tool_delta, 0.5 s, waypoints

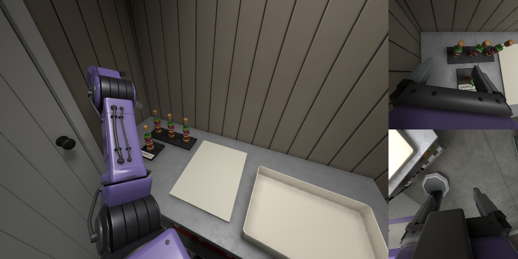R 497 263 -230, 0 100 0, 58 0 -82, 94. L -323 359 722, 37 81 46, 78 0 -62, 94. Base. Head 55 36. Camera 620, 0 59 81, 100 0 0

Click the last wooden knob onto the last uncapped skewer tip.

done
